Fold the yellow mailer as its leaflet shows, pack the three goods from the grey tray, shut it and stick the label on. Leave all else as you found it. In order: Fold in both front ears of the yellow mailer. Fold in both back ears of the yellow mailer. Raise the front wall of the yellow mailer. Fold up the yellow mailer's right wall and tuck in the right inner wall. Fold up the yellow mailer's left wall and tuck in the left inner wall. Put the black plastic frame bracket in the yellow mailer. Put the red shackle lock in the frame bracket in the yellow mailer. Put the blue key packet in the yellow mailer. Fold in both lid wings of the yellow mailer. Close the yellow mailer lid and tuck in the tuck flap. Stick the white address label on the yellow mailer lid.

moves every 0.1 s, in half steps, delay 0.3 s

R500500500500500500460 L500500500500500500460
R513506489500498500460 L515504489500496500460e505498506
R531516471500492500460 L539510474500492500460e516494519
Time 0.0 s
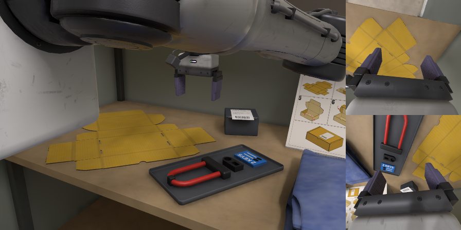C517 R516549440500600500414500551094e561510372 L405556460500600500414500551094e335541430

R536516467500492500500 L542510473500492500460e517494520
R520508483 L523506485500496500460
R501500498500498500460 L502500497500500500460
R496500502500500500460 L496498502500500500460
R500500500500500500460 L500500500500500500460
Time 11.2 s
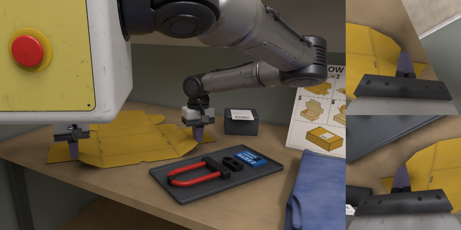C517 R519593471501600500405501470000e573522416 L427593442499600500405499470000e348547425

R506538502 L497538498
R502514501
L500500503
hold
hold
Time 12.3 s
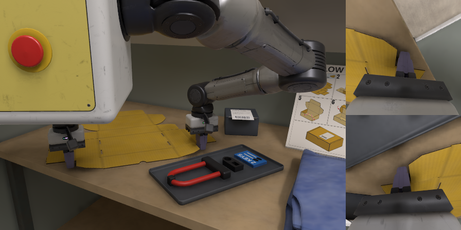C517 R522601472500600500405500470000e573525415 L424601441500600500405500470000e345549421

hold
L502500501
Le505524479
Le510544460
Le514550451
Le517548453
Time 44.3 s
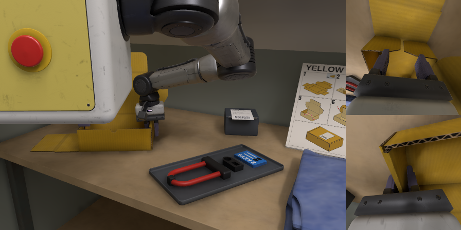C517 R481596488511599501401511496020e539524442 L424584488500600501498499600063e359535438

R514532495
R512540497
R512540497500500500500
R512534497
hold
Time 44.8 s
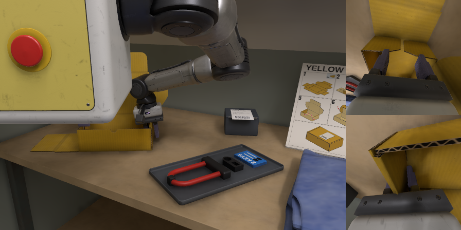C517 R481598488516599501401516496020e537525443 L424584488500600501498499600063e358535438

hold
R508526496498502506481 L498506493498492499500
R504516495498500516500 L493490492498484499460
R501506496497500520500 L485472494497472498460e483488500
R498498493496502522500 L478460499498464499460
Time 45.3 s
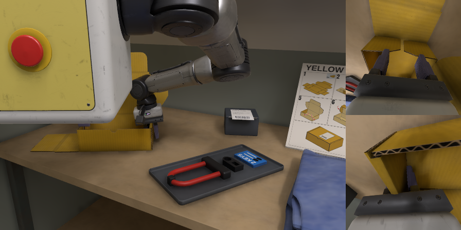C517 R481598488515599502401515496019e537525442 L424584488500600501498499600063e359535438

R495498496498502516500 L466462502500460500500
R500498497 L458474504500460500500
R509500494500502500500 L450488508500460500460
R523500489500506500500e523490492 L449500509500460500460
R540500482500510500500 L450512508498462499463
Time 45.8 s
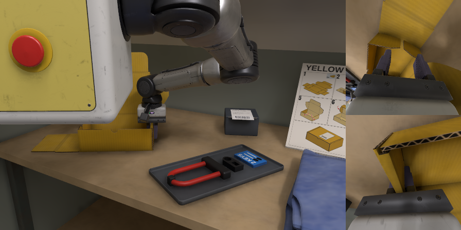C517 R481598487500600500400500496009e542526440 L418576487500600501470500595050e354533438

R553500479500512500500 L451518509498462499500
R557500477500514500500 L453526510499460502500
R554500477500514500500 L457532511499460502500
R544500480500510500500 L466540510500460500500
R532502486500508500500 L471544509502460501500
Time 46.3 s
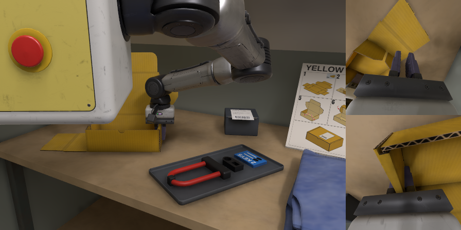C517 R490598483500600500400500504009e549524437 L405578489501600500438500579011e346534433

R518502493 L475548507502460501500
L481550509500460500500
L489554505500460500500
L493552502500462500500
L497548500500462500500
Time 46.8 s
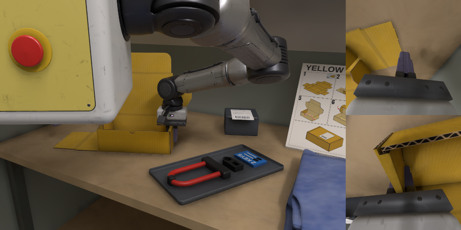C517 R498598480500600500401500511009e558524431 L397589491500600500414500551000e344539429

L497540500500462500500
L500530500502468501500
L500520500502478501500
L500510500
hold
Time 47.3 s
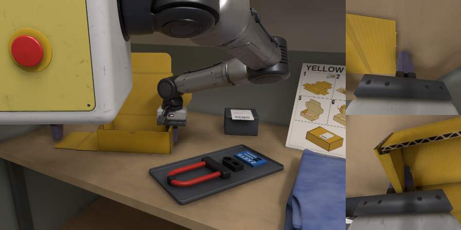C517 R498598480500600500401500511009e558524431 L395601492500600500401500516000e348546426

L499502502500500500500
hold
hold
L499502502500500500500
R500498503
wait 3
L513502499e504496505
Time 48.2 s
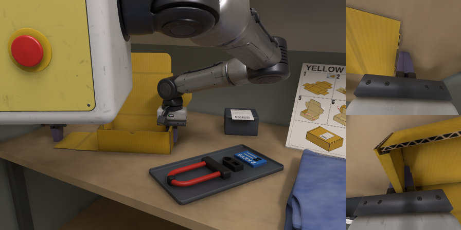C517 R498598480500600500401500511009e558524431 L395602492500600500401500511000e348546426

L526500499
L527500497
R502500501 L514498498
L507490498
L506480499
L511470498501502496500
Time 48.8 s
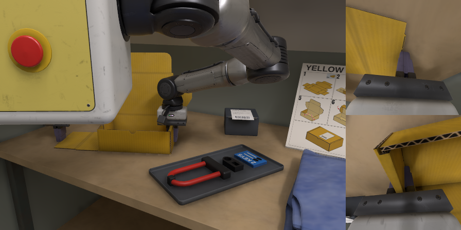C517 R499598480501600500401501511009e558524431 L398602492499600500401499511000e350546427

L517466497499502492500
L520466497497500483500
L522466497496500475500
L526468494496500468500
L531472495496502465540
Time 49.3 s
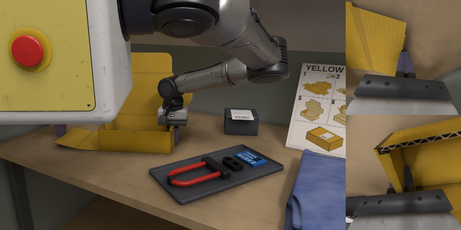C517 R499598480501600500401501511009e558524431 L399597492501600500401501511000e349545427

L535488493496502468540
L539504494496500468540
L540512492497500470540
L534506495496500475540
L531490495499502484540
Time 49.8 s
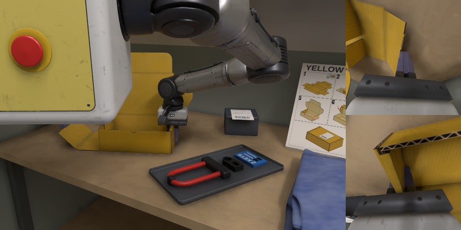C517 R499598480501600500401501511009e558523431 L404589491525597497404526511000e346545425

L534482495500502493539
L522486497
hold
hold
hold
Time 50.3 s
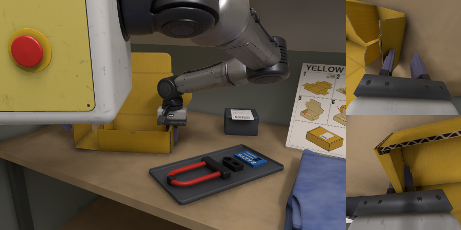C517 R499598480500600500401500511009e558524431 L413589490542591495410542511044e349549424

L524486498
L546472494
L560470492500500500500
L562478493
L568486492
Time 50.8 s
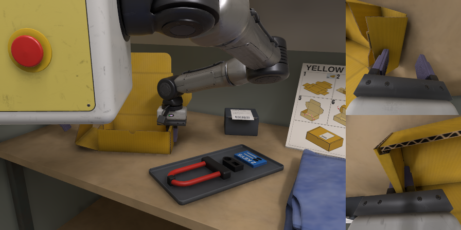C517 R498598480500600500401500511009e558524431 L415587490542591495410542511064e350549424

L573496492
L574510490
L569520491500500503496
L553526492501500516500
L536526494503500530490e545486523
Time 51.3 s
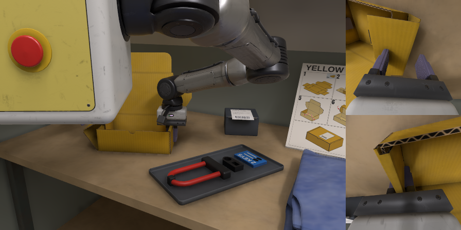C517 R498598480500600500401500511009e557524431 L434582488542591495410542510064e362550429

L520528497504500538500e541480525
L508530499504500538476
L501532498506500536500
L501534498505500534460
L502534497503500522490
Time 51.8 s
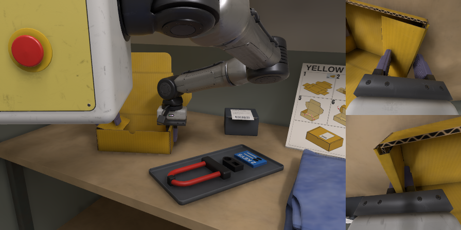C517 R498598480500600500401500511009e557524431 L445588486526597497404526511055e372548434

L505530496502500511490
L502524494500500503490
L499520494500500497490
L496516495498500499490
L496510495498500499491
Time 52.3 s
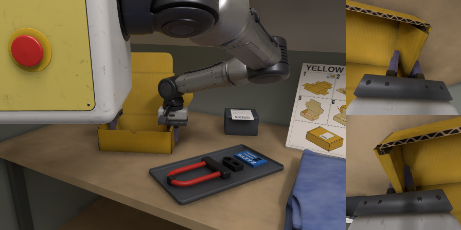C517 R499598481501600500401501511009e558524431 L442594487499600500401499511019e378546436

L496510495498500499492
L496508495498500499493
L498508496500500500494
L498508496500500500494
hold
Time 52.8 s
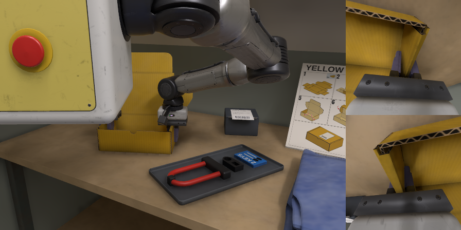C517 R499598481501600500401501511009e558524431 L441595487500600500401500511013e377546436

hold
hold
hold
hold
hold
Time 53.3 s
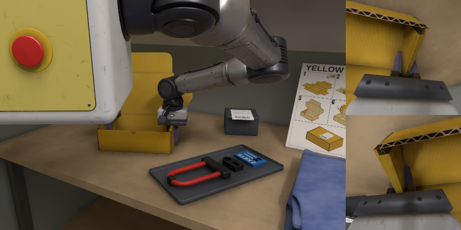C517 R499598481501600500401501511009e558524431 L441595487500600500401500511011e377546436

L501506496500500500510
L501506496500500500509
hold
hold
hold
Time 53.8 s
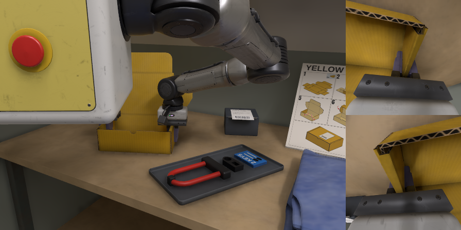C517 R499598481501600500401501511009e558524431 L441595487500600500401500511009e377546436

L494502501501500508497
L486502502502500521500
L486504502504500525500
L486508502503500522500
L490514500502500514500
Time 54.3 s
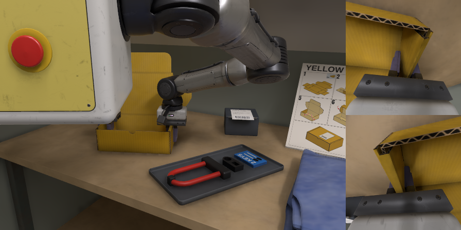C517 R498598480500600500401500511009e558524431 L441596487498600501401498511017e377546436

L493522500500500507491
L494532501498500503497
L496542499499500502500
L497544498
hold
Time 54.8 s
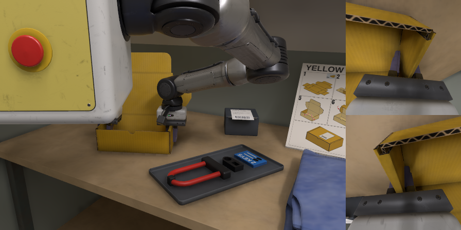C517 R498598480500600500401500511009e557524431 L439596487485599502402484511017e381545437

hold
L495532496
hold
hold
R501498498500500500521 L495534496499500504521
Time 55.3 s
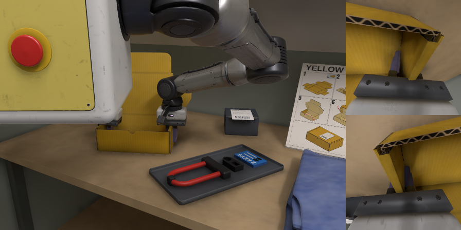C517 R498598480500600500401500511009e558524431 L439599487485599502402485511017e381545437

hold
L496534495499500502500
hold
R502500497
hold
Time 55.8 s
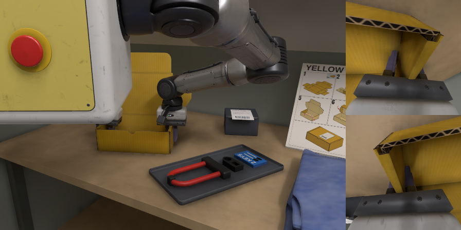C517 R498598481500600500401500511015e558524431 L439598488484599503402484511035e381545437

R502500497500500500520 L496534495498500503522
R502484497 L496524495
R502456497 L496508495
R501430498500502500500 L496488495497500500500
R502416497498506499540e518456503 L498462496e486484509
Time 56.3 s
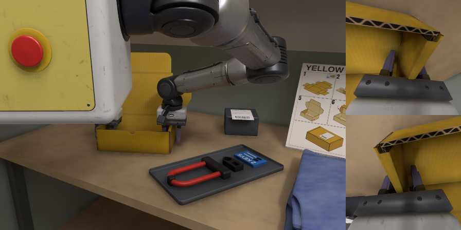C517 R498597481500600500401500511039e558524431 L439598488484599503402484511038e381545437

R512416487498514499540e529454494 L497446500e485476514
R533428472500526500533e544462473 L499440504
R553456452500534500500e556476454 L502440501501502496500
R565484438499538502500e561484440 L501444498501506491500
R567504432499538502500 L493446502502512484500
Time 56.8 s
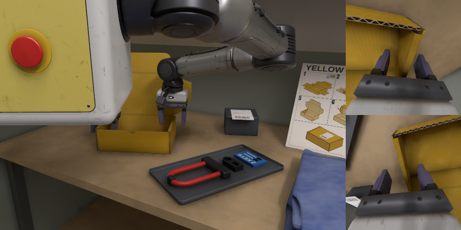C517 R500578479500600500402500518072e565514429 L438590487483599502402483511060e379542439

R567508435500538500500 L486448512502518477500
R567510435498536499500 L477458518503522472500
R568510434498536499500 L469470522502522470500
R568514434500538500500 L461480526502522470500
R569522436500538500500 L457484528502522470460
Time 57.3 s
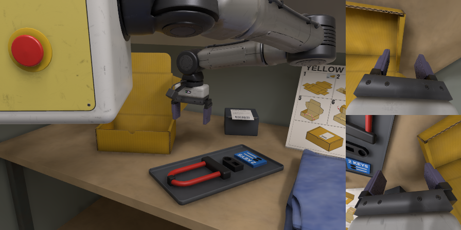C517 R515575465500600501412499547092e578511415 L437577488495600504402494519060e372539440

R564536440499536502500 L457486528502522470460
R557548445500536500500 L456488530502522470460
R549552454500534500500 L459488532505522469500
R539548464500526500500 L462486534505522469460
R524532478500516500500 L470482540504522471460
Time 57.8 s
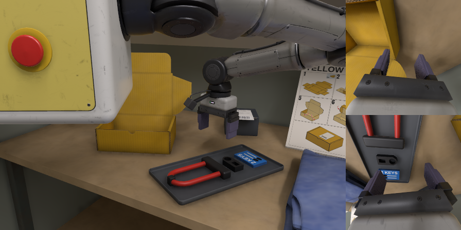C517 R533580448500600500433500574092e590507395 L427571495523597505410519539060e358538436

R511514491 L480480547502522470467
L493480547504522468500
L502482541505522469500
L505486531504522471500
L507488520504522471500
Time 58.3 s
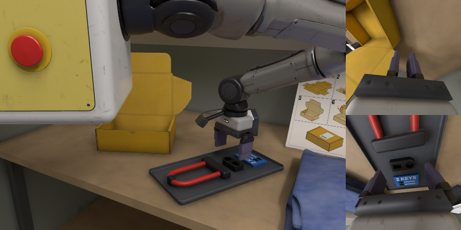C517 R542590440500600500449500586092e593507387 L418566506552585500430542558015e354537436

L506492512504516478500
L504496505503508490500
hold
hold
R500530500500504500500
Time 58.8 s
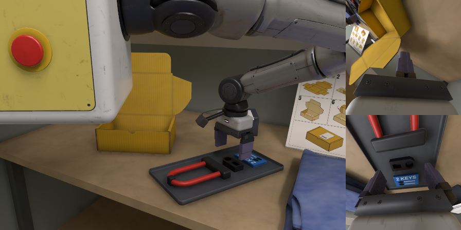C517 R542590440500600500448500586092e593507387 L419563512570571493452554570000e359536438

R502556501500508500500
R500556500
R500538500e492514514
R500520500e496502512
Re498500506
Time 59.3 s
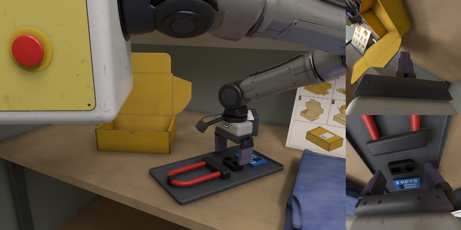C517 R542595440500600500451500587092e592510389 L419563512570571492453554570000e359536438

L500500500
R501500498500500500463
hold
hold
hold
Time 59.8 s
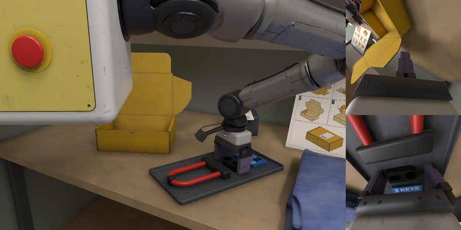C517 R542600440500600501451500587092e591511391 L419563512570571492453554570000e359536438

hold
hold
hold
hold
R500496500
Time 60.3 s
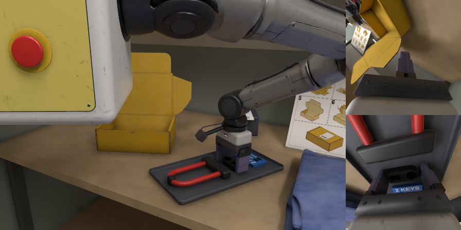C517 R542600440500600501451500587068e591511391 L419563512570571492453554570000e359536438

R500478500
R499452502
R495422504500494500500
R489402509498488499500
R467402521497480500500
